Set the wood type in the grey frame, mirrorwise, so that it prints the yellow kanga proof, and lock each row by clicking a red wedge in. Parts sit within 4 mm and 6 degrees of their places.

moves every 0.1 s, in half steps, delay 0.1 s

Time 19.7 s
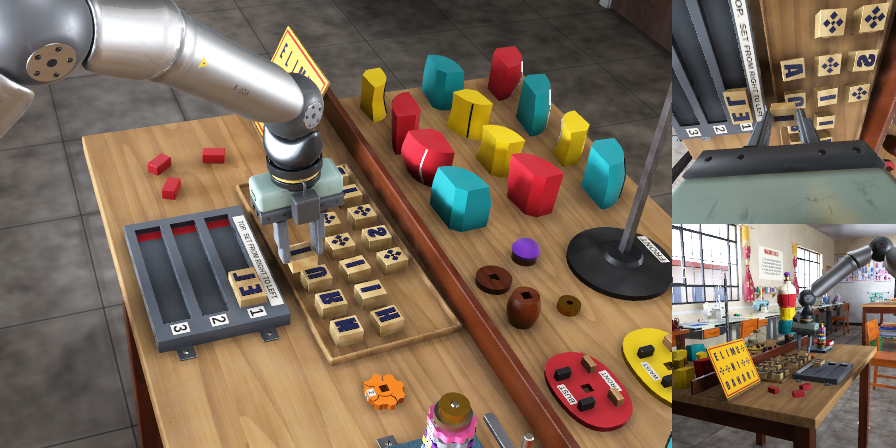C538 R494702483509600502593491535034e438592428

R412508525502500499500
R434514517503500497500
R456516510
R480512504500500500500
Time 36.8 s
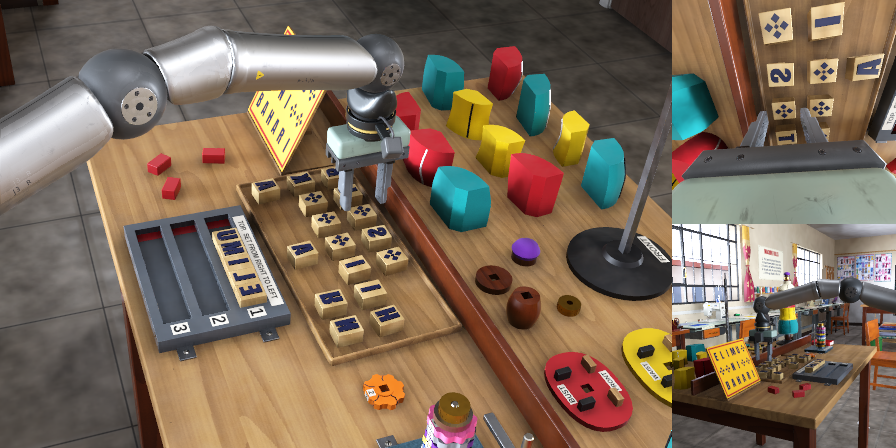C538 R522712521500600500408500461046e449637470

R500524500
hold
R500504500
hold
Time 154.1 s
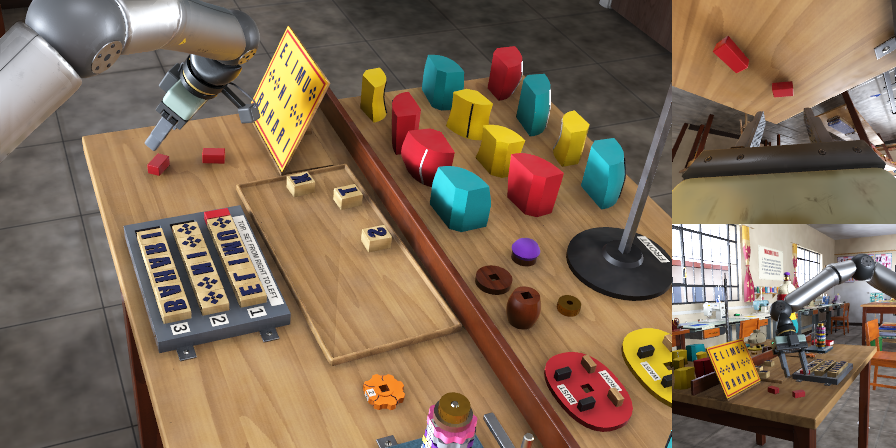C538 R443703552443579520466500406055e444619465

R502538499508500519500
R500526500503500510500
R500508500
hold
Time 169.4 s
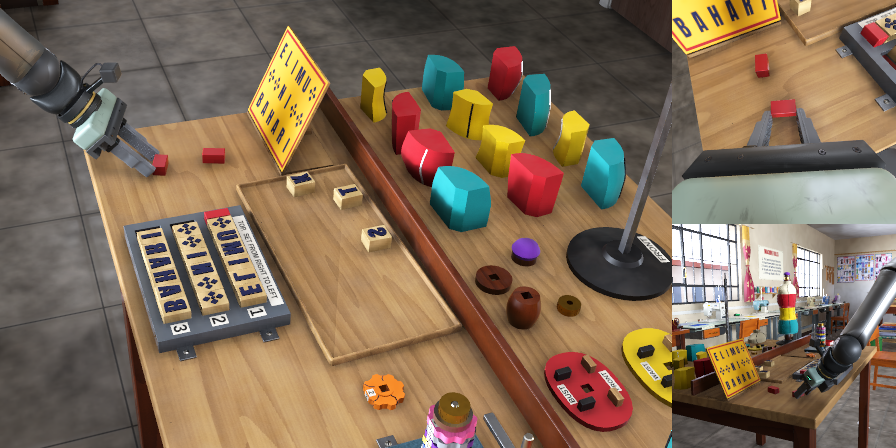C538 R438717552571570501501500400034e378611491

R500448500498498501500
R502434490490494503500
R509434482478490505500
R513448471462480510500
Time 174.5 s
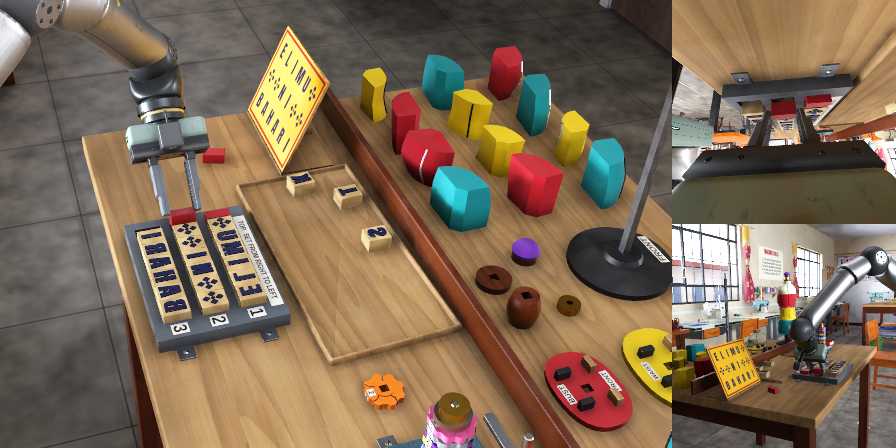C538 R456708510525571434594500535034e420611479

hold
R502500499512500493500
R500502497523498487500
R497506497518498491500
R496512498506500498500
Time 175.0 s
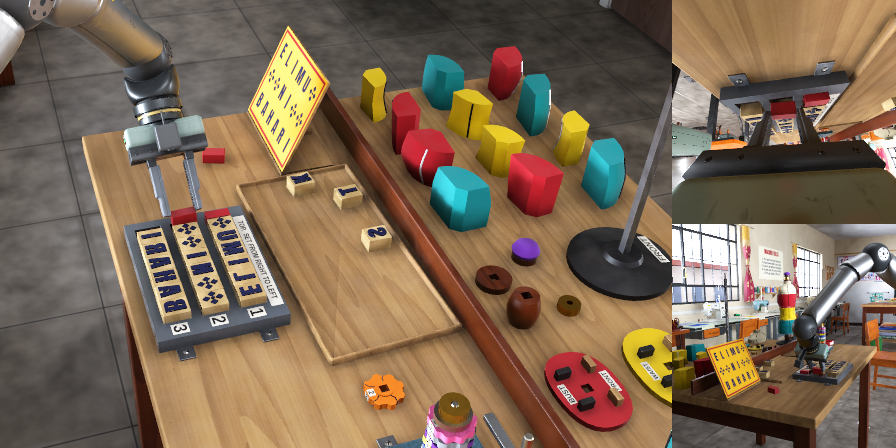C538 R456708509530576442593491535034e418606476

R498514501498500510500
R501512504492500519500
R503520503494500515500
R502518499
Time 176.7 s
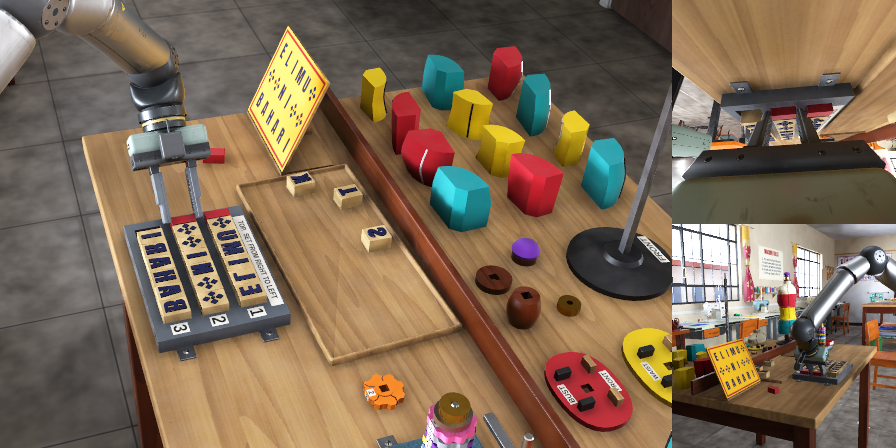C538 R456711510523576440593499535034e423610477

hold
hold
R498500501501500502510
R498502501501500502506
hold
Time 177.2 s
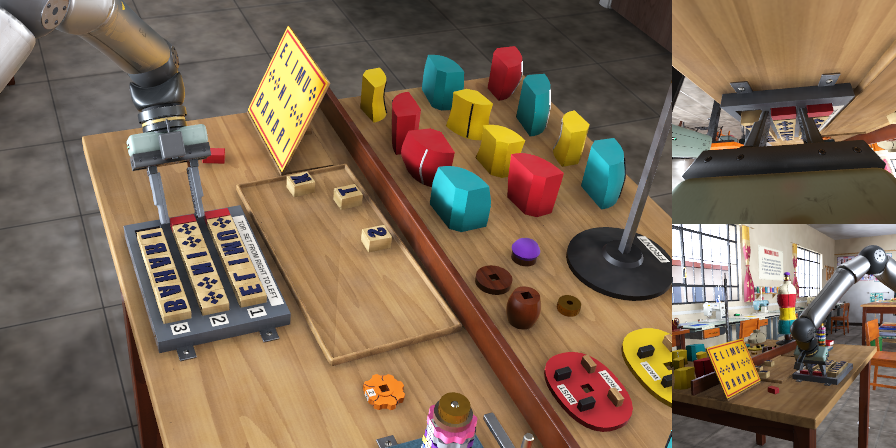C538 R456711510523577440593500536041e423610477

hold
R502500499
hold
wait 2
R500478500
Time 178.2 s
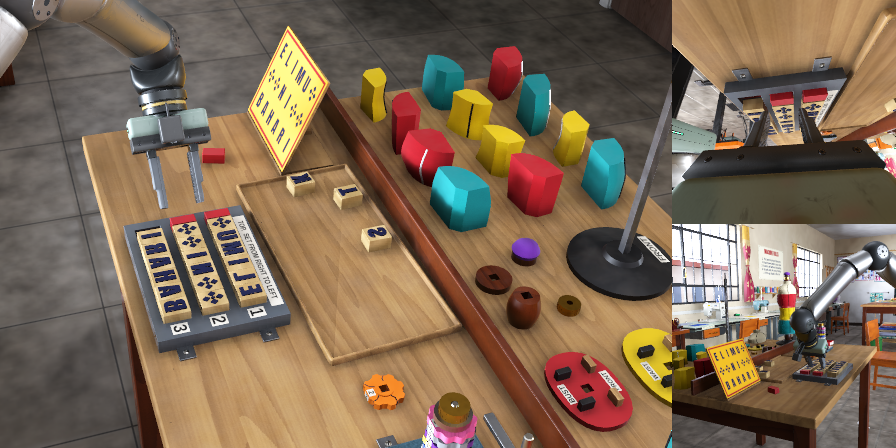C538 R456703511522579443596494528055e421605474

R504490527535546474500
R505500532541556474500
R504504533544560475500
R502504534544562478500
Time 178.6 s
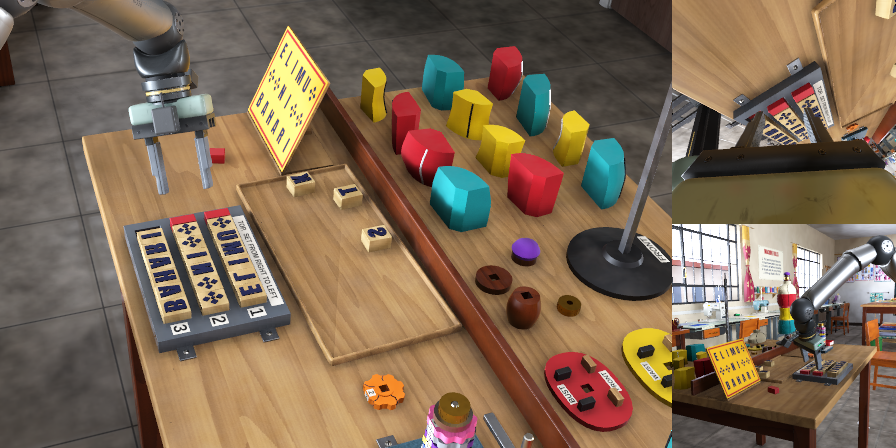C538 R457703518519590460595473483055e419600471

R503502536543564483500
R505502535543566486500
R505502535541566490500
R503500536541568493500
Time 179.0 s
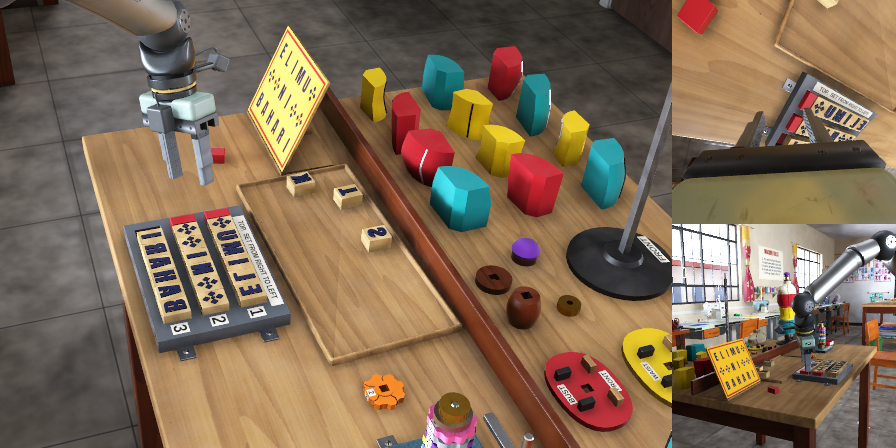C538 R458703525516597479574475437055e417598468

R505500535539568497500
R502502534538568503500
R505502535538568505500
R505500535539570510500
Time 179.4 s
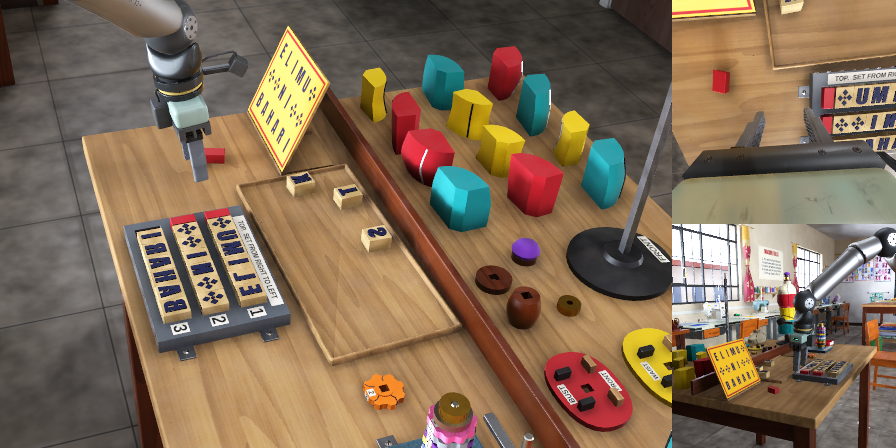C538 R459703534511599505523502403055e416595465

R502498534537568514500
R504498533535568518500
R505498535535568521500
R505498535534566526500
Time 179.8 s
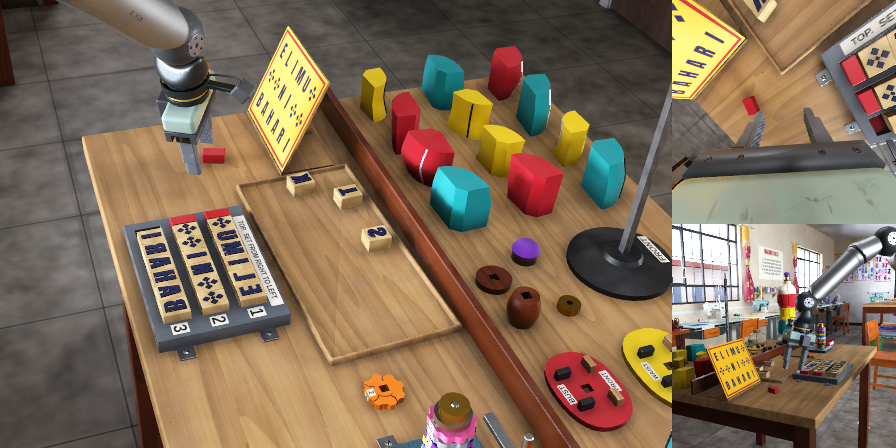C538 R460703541507596527469528409055e417594463

R504498533534564529500
R504498533532562533500
R502496534533562538500
R505496535531560542500
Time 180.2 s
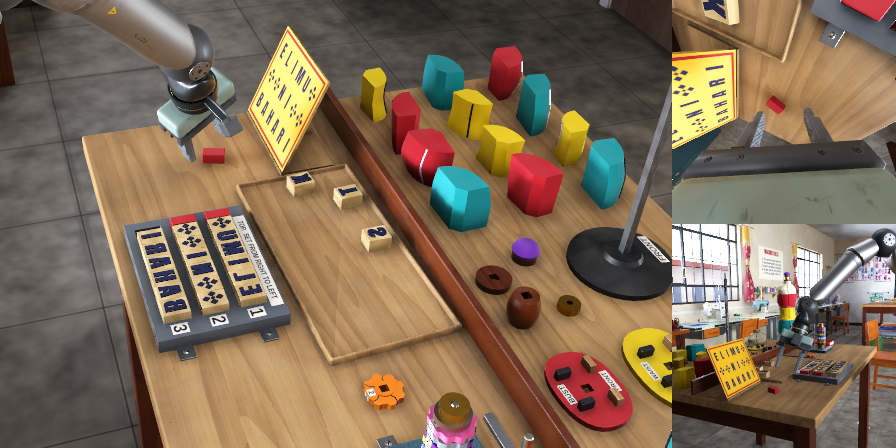C538 R461702549502587549423533445055e423595459

R504498533530556543500
R504504533528552544500
R503516529526544541500
R504530520519532533500
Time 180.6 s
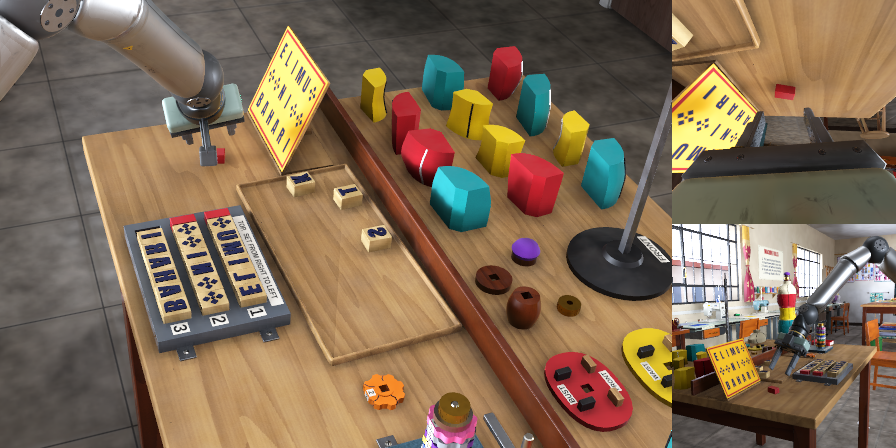C538 R462703555499577564402513482055e432598455

R503538513513520523500
R501526507506510511500
hold
hold
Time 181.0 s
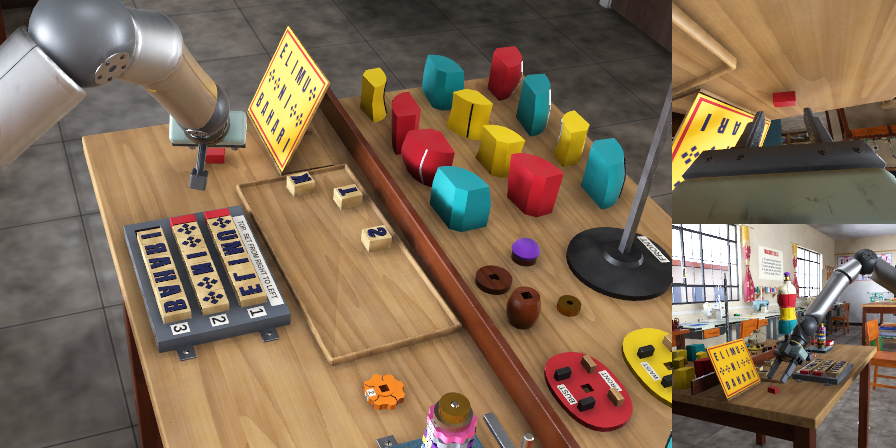C538 R462709558498571570400500497055e445608450

hold
R497522503
R494542502
R498538501
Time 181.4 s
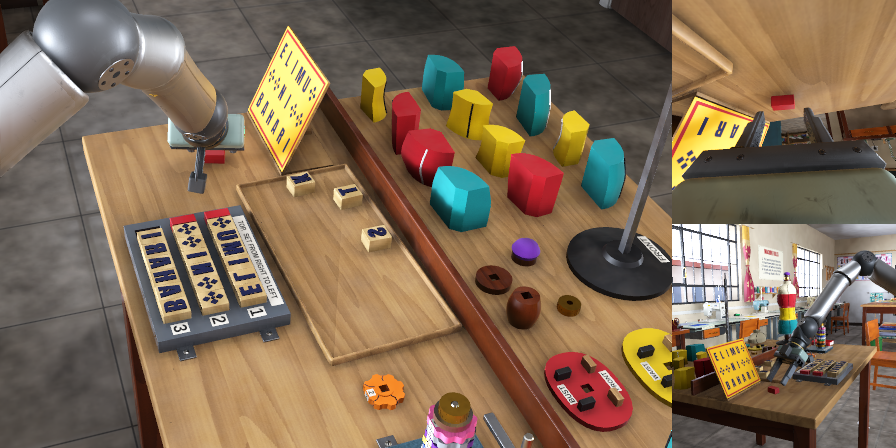C538 R462714558498571570400500496055e448612451

R500522500
R500512500
hold
hold
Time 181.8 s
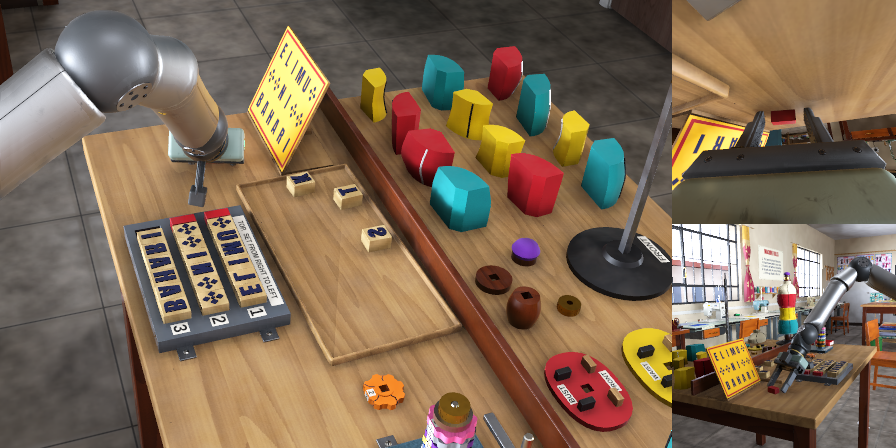C538 R461717558498571570400500496055e451615450

R500498500501498502460
R500500500501498502460
R500500500500500500465
hold
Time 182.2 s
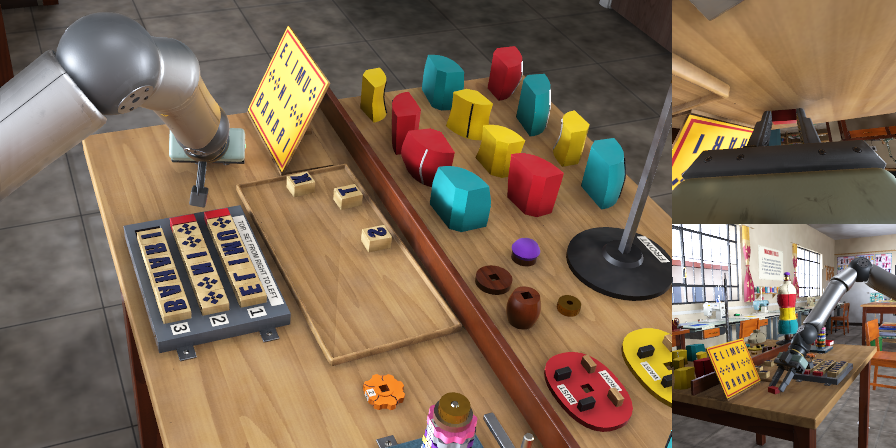C538 R461717558497571571400500496034e451615450

hold
hold
R500476500
R500450497
R495436491492500496500
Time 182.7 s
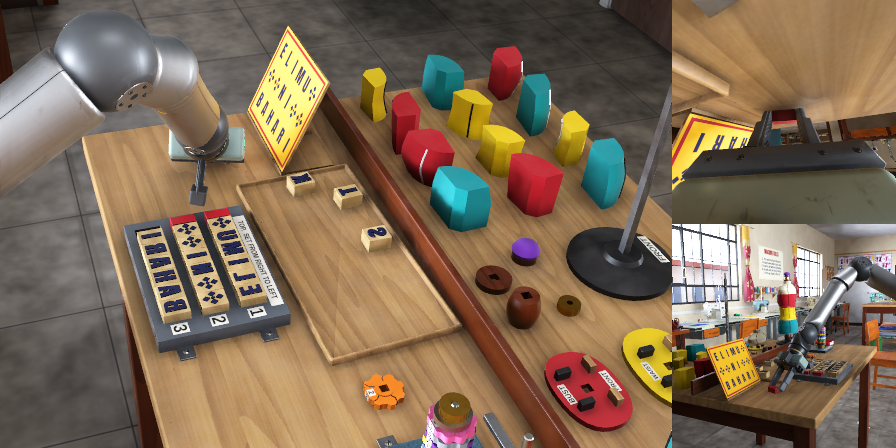C538 R462715558497571571400500496034e450613450

R493436482485500494500e403418530
R487450472474498490500e382424542
R488474456463498486500e372440552
R483488450456498484500
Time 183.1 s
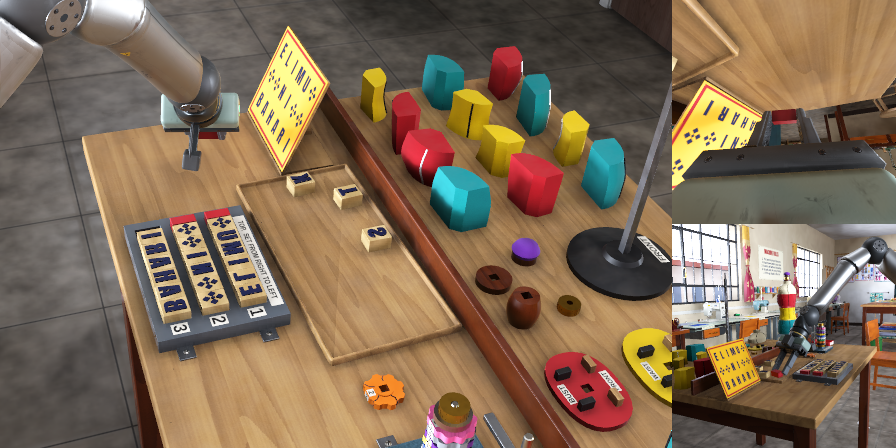C538 R460701553500580559400505494034e423594459

R483498444453496484500
R483504444452496485500
R483506444452496485500
R485504443452496485500
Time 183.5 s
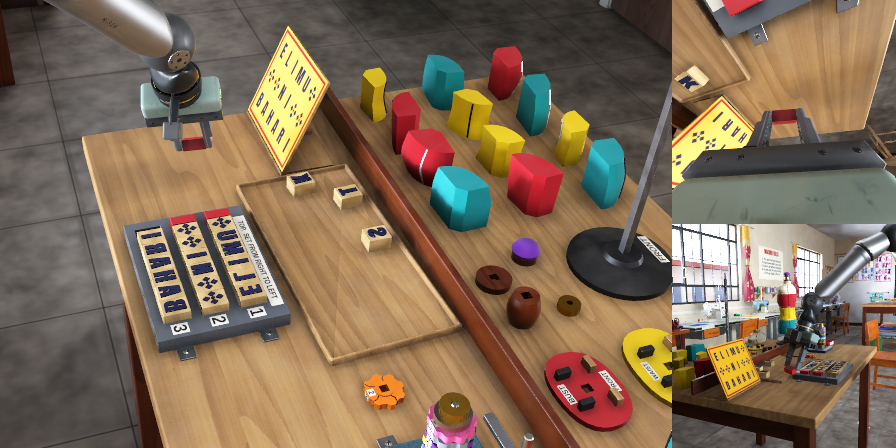C538 R455701541509595529402513488034e403591468

R483504441450496486500
R482502443450496486500
R482502443452496488500
R482502443450496489500
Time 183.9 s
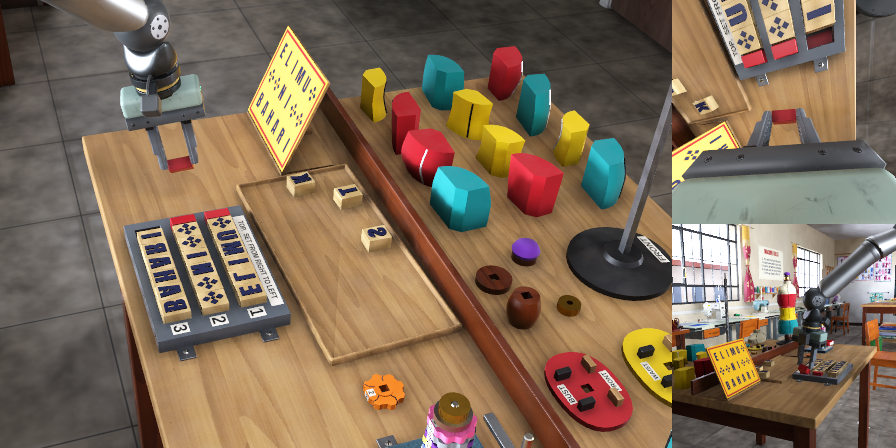C538 R452701530517598498403517481034e394593473

R482500443450496489500
R480498444450496489500
R482496445451496491500
R483500450455496492500
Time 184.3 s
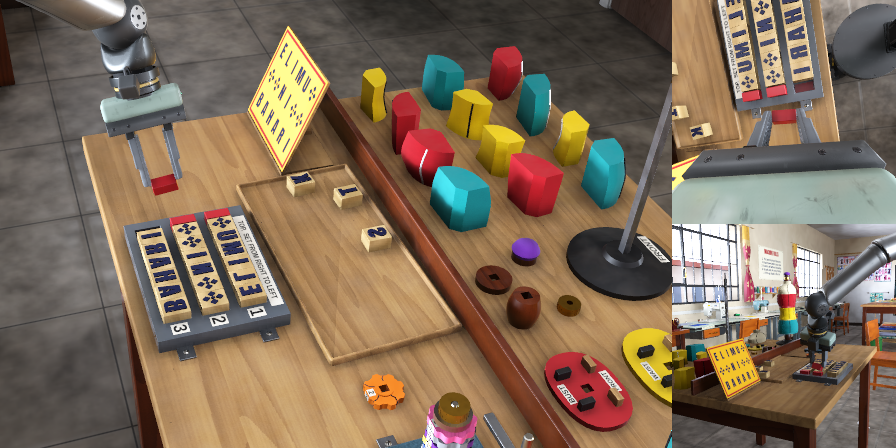C538 R448700517526589464405516472034e385598480

R485506453458498493500
R487516464468498495500
R491520479479498496500
R497512490
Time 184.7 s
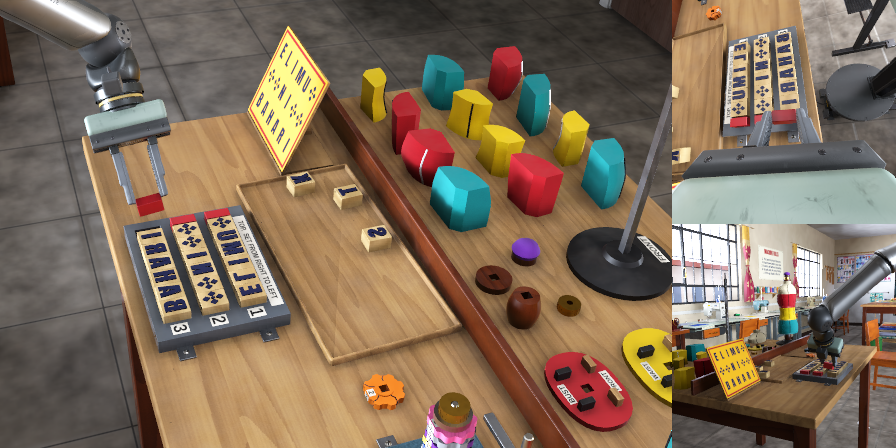C538 R445702507531573439407511466034e380605487

R500504497497500500500
hold
hold
R500518497
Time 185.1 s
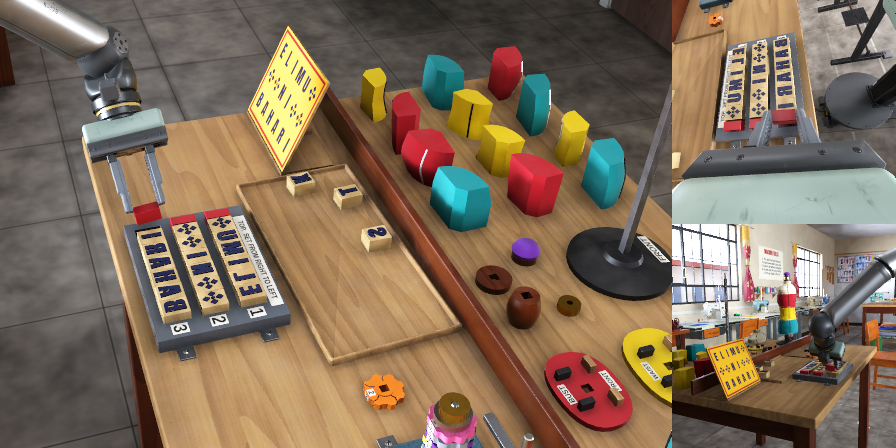C538 R444703506532570436407510465034e380607488

R501534494
R499532496
R497520497500500503500
R498514501497500513500
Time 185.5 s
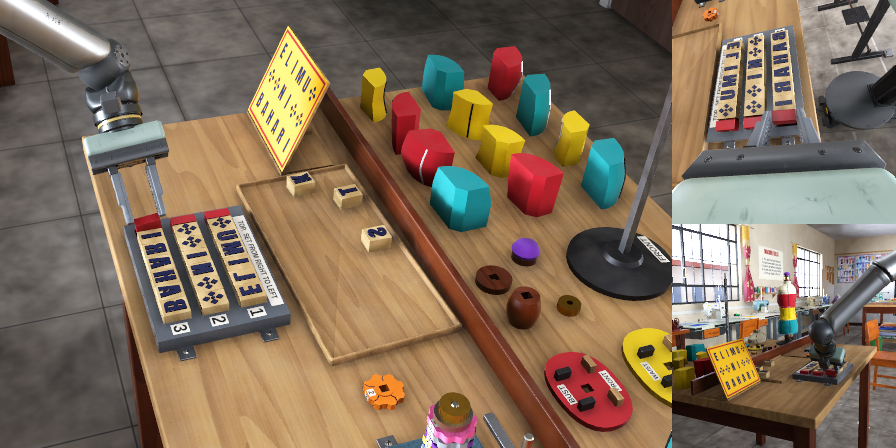C538 R444709505532570436407510465034e380610490

R501512504495500519500
R501516502496500514500
R502516499
R502522496
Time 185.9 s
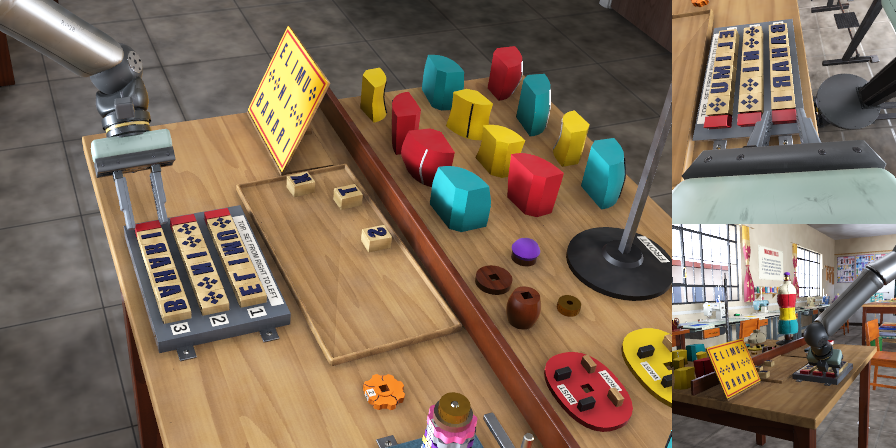C538 R444711505525571434406500465034e384611491

R502528493
hold
hold
R501524494
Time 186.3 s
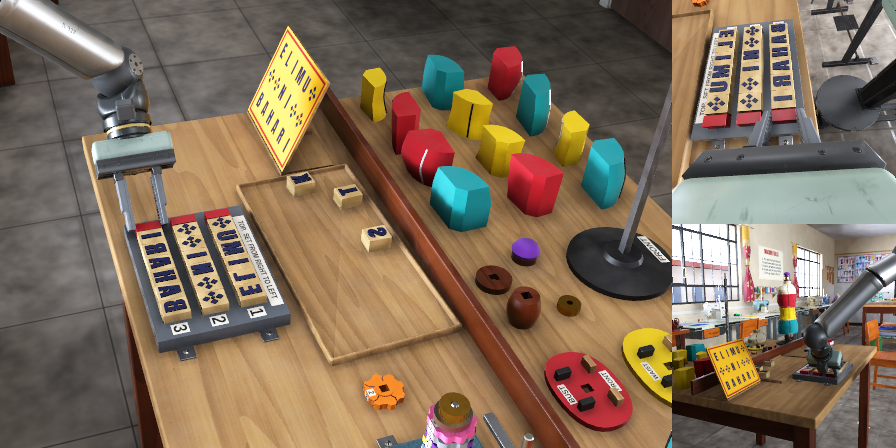C538 R444712505525570433406500465034e384613492

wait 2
R500510497
R500500500
R500498500
R500496500
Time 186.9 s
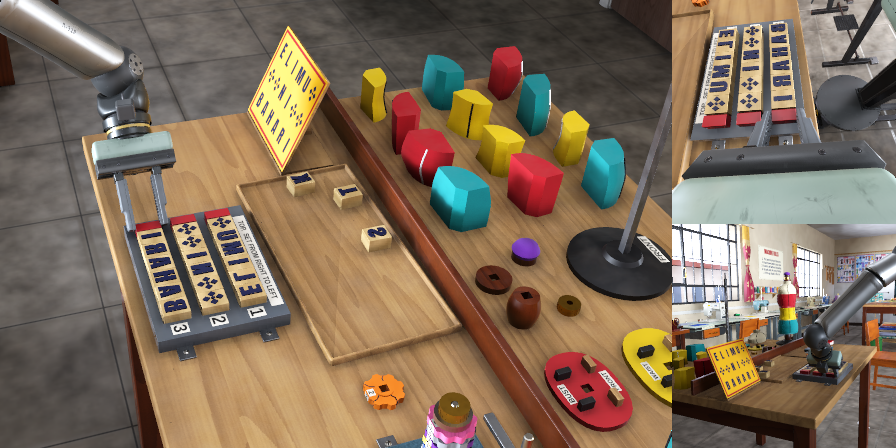C538 R444712505525570433406500465034e384612492

hold
hold
R500504500
R500506500
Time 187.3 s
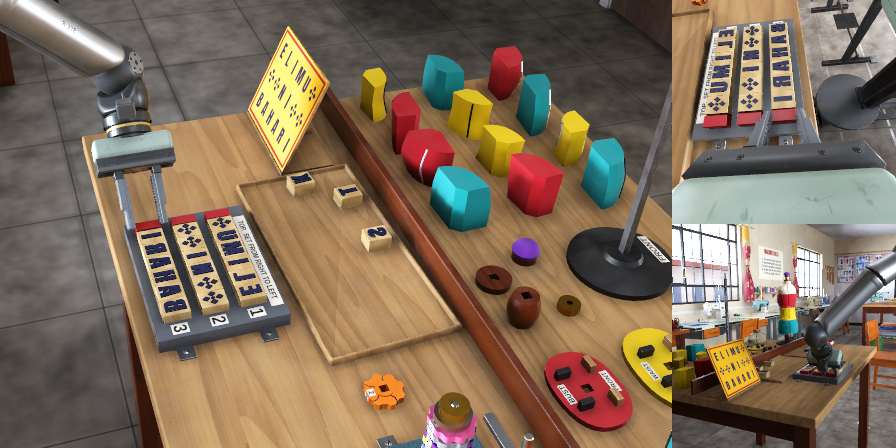C538 R444711505525571434406500465034e384612492

hold
R500504500
hold
hold
R500490500
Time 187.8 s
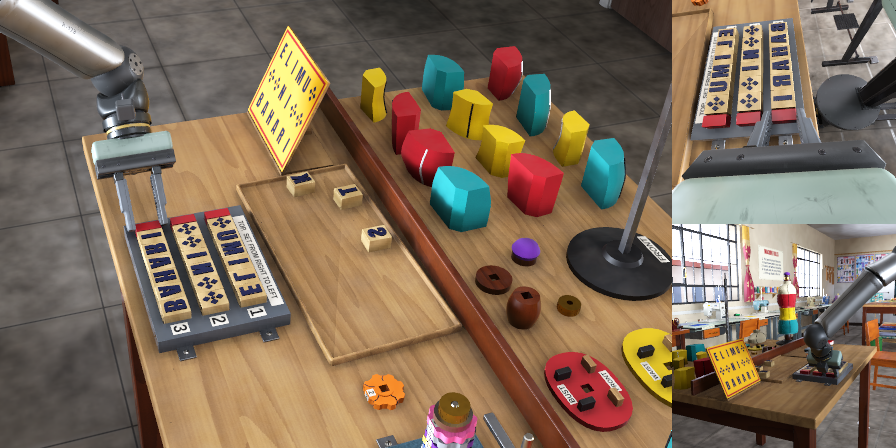C538 R444712505525570434406500465034e384612492

R500478500
R500466500
R498462501498500501500
R499464508502498509500
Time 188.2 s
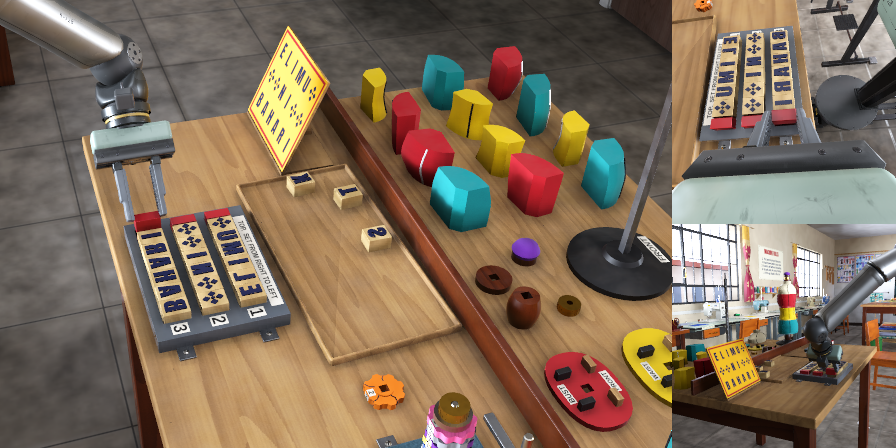C538 R444705505525571434406500465034e384608489

R501470517505494519500
R501480530511486535500
R498490545515480550500
R499498552520478556500
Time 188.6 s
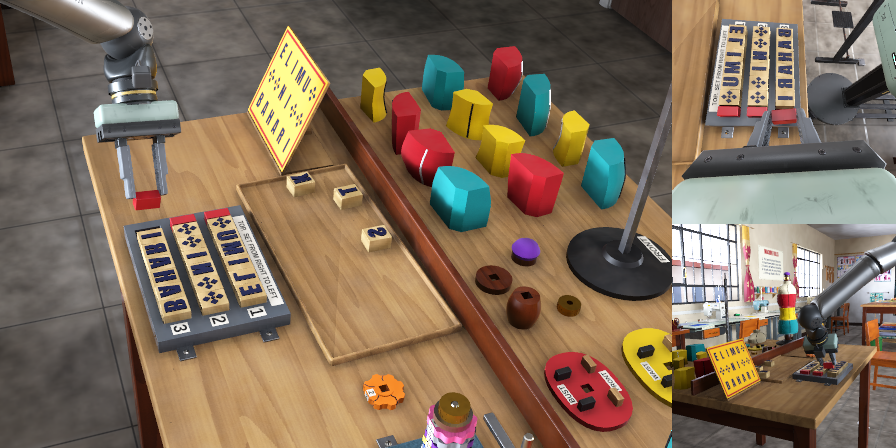C538 R444700511514579440411483457034e389605486

R498504555524476558500
R498504555527474555500
R498504555528474554500
R497504557533472553500
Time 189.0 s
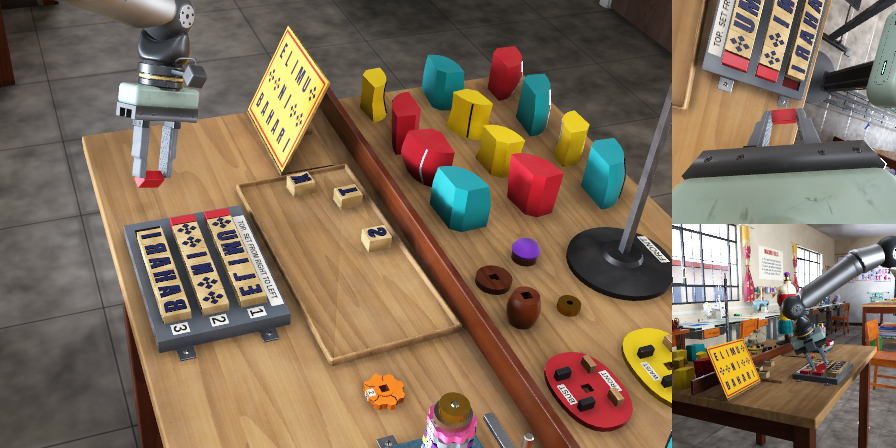C538 R444701524485589458438458433034e407607483

R497502557536472551500
R497500557537472549500
R497500557539474548500
R498500558542474546500
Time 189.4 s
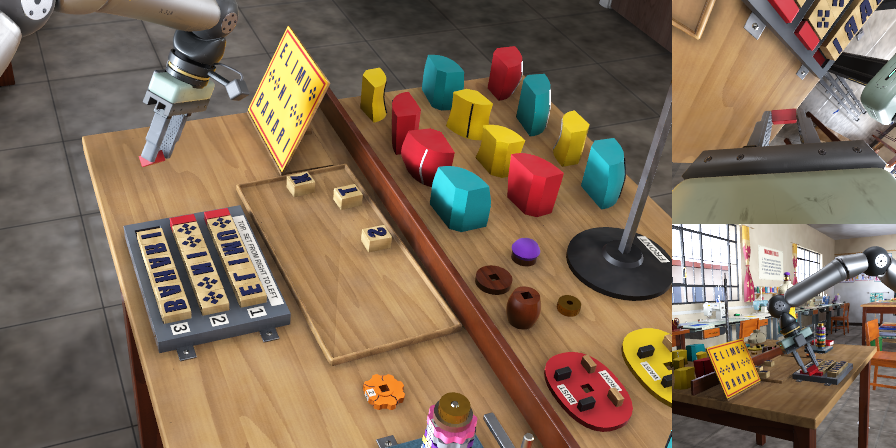C538 R443701537458588477471463412034e422614481

R498500558545474543500
R499510552546478540500
R499524547542482536500
R499546537531486526500
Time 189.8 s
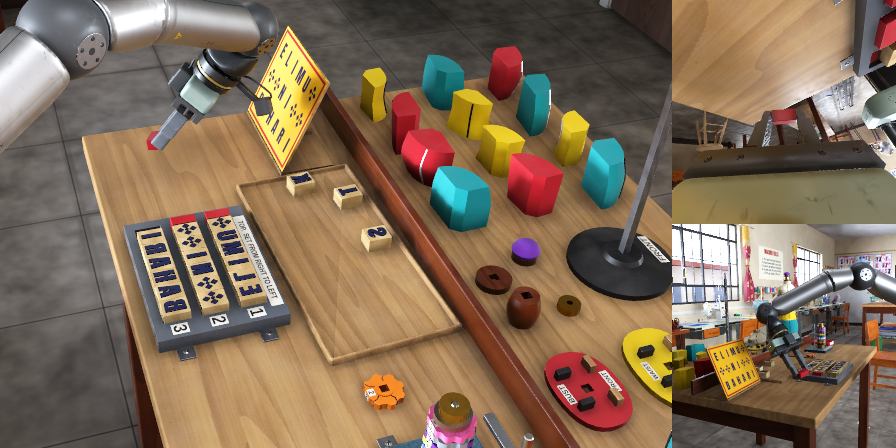C538 R443702548437578494494487401034e431624480

R499560524521490516500
R499556511511496507500
R500542503
R500528500500500500500
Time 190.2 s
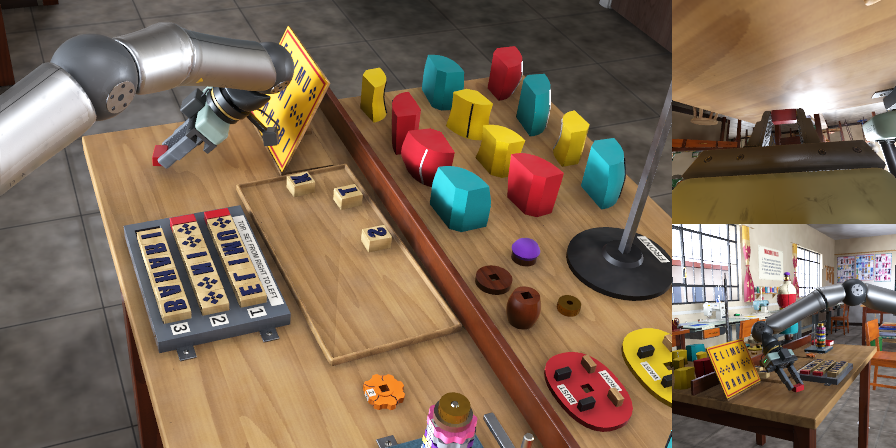C538 R443714552429571500501500400034e438639482

R500518500
R499510498
hold
hold
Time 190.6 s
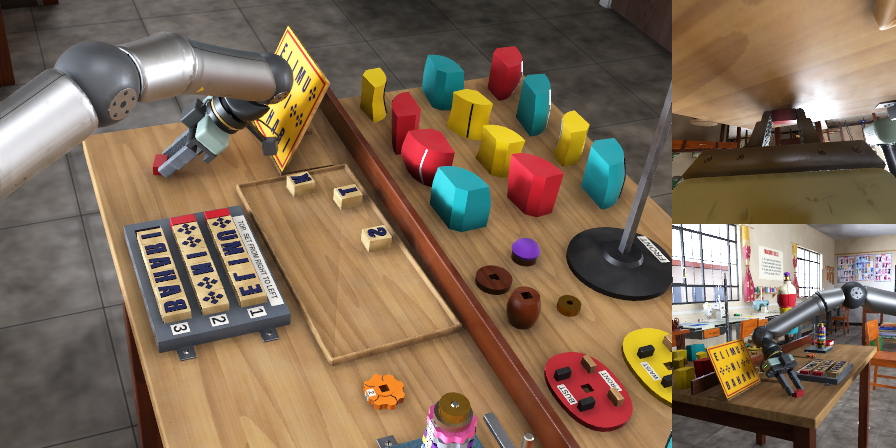C538 R443717552429571500501500400034e438640483

hold
R500500500500500500515
hold
hold
hold
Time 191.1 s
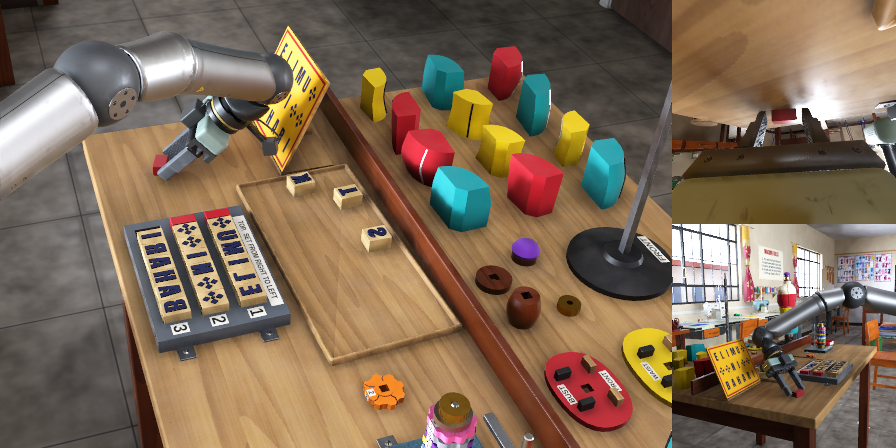C538 R443717552429571500501500400049e438640483

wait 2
R500476500
R500452500
R500440500499500493500
R498444501500500484506
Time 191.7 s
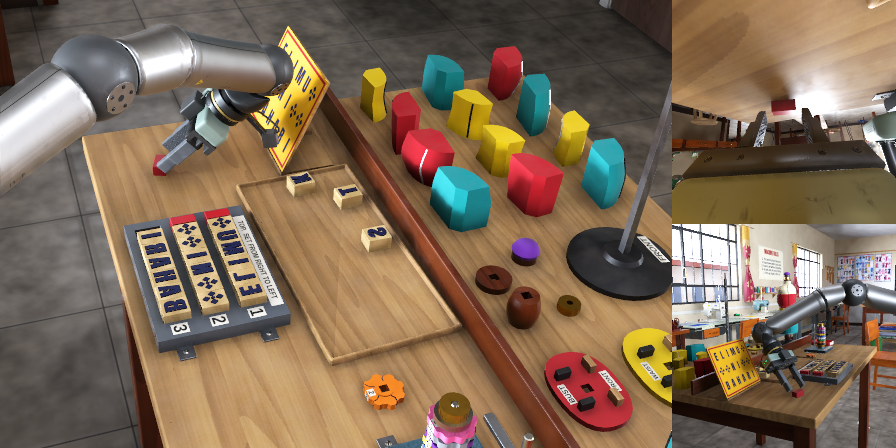C538 R443710552430571500501500400049e437634481

R496458501500500472500
R494478499500500462500
R494494499500500456500
R496502498501500453500
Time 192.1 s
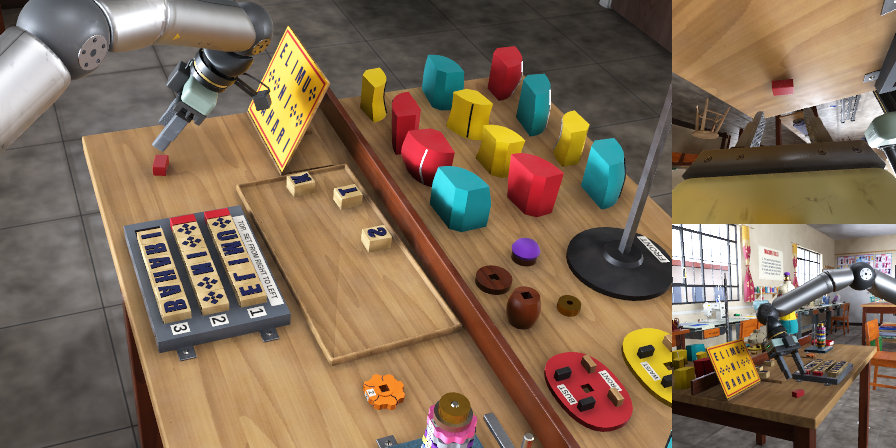C538 R442702552449586500500500400055e427617480

R497504500501500450500
R496504501501500450500
R496502501499500452500
R497500500499500452500
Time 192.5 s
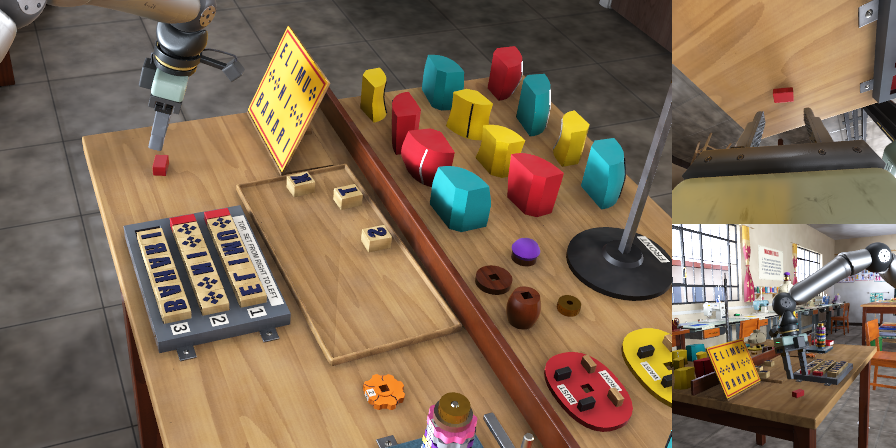C538 R441703552484599500500500400055e411605480

R497500500499500452500
R497498500499500452500
R496498501499500452500
R494496499501500453500
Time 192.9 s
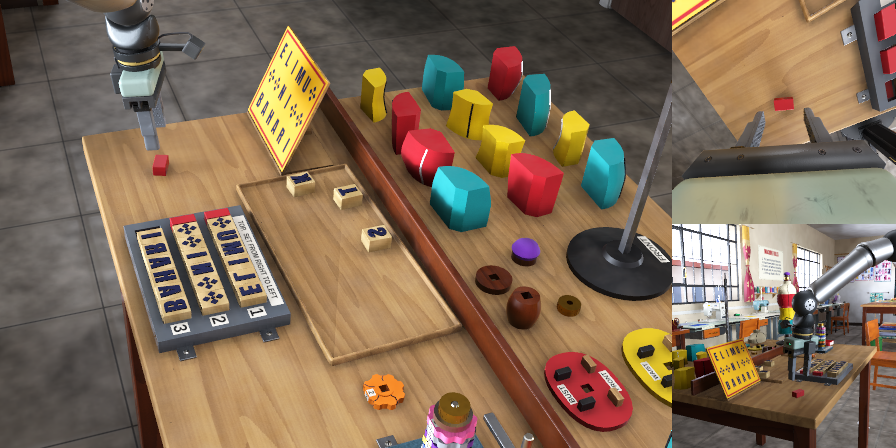C538 R440703552521598500500500400055e393600481

R496496501499500452500
R496496501499500452500
R494504499501500453500
R496514498500500459500
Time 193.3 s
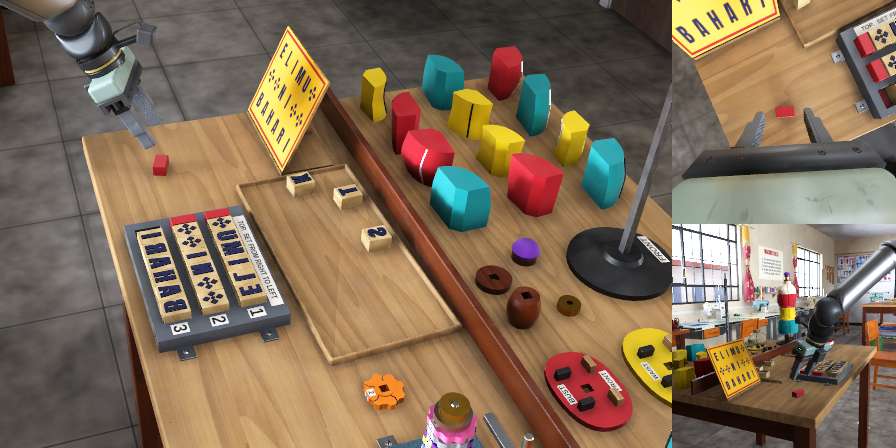C538 R439702552554584500501500400055e372603485

R496528501500500469500
R497536500501500479500
R499524498
R500508500499500496500
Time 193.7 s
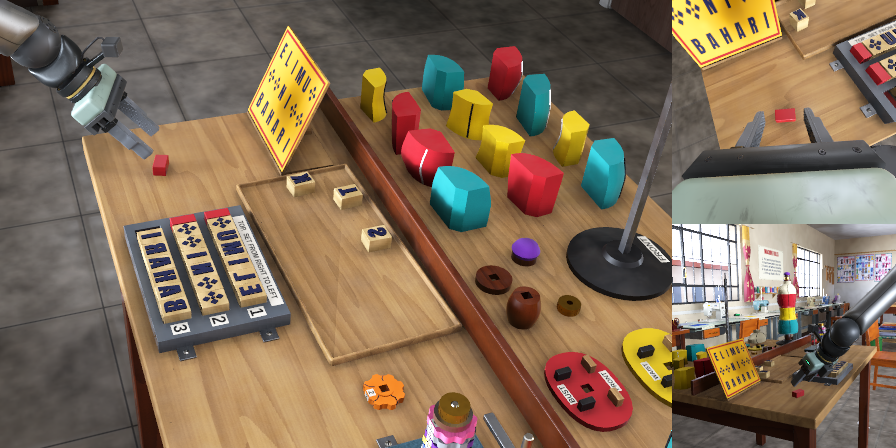C538 R439708552570571501501500400055e361611490

R500502500
hold
hold
hold
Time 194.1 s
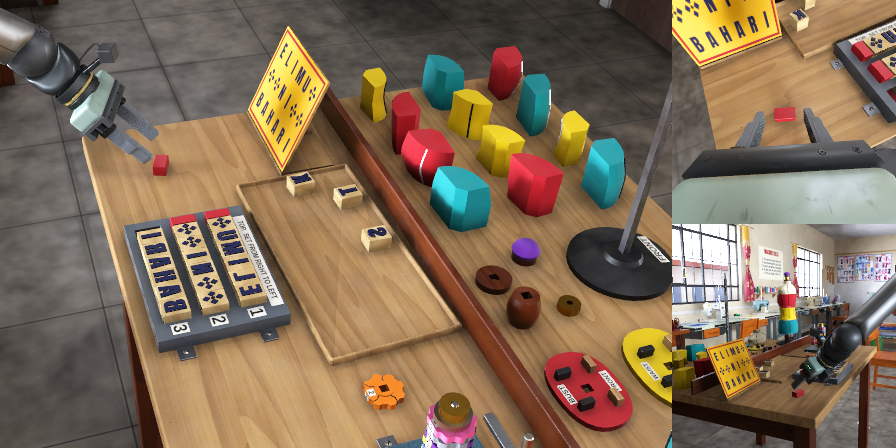C538 R438709552571570501501500400055e360612490

R503524500
R504544499
R503540500
R500522500
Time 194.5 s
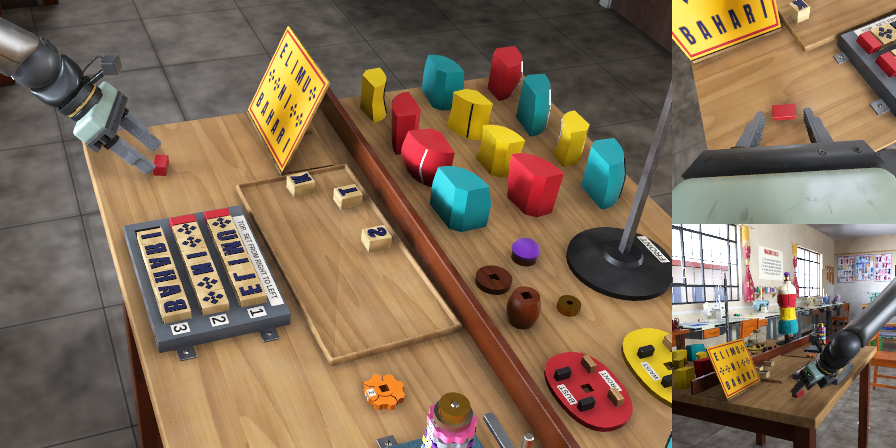C538 R439715552571570500501500400055e360616493

R500510500
R500504500
hold
R500500500498500501460
R500500500498500501460
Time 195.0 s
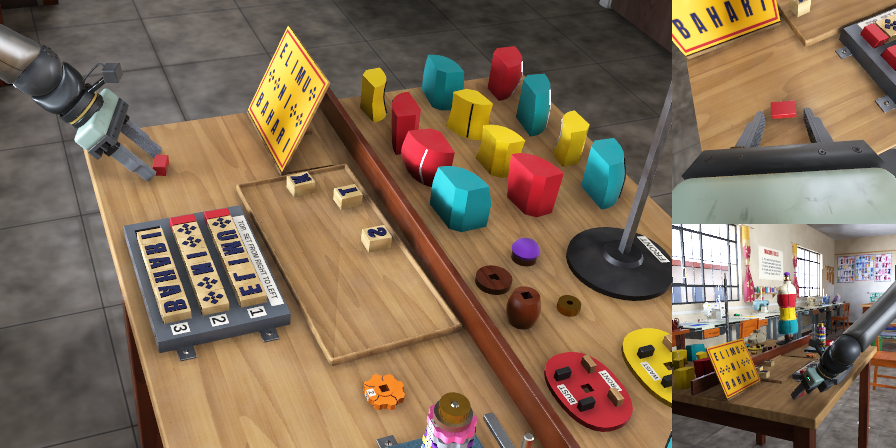C538 R439717552571571500501500400055e360617493

R500500500501500502460
R498500501503500500490
R500500500500500500490
R500500500499500498490
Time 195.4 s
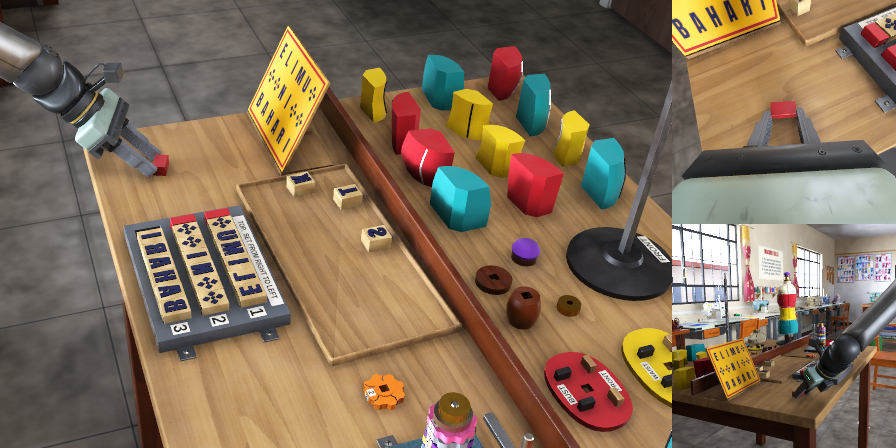C538 R439717552571571501501501400034e360617493

R500500500500500500500
hold
hold
hold
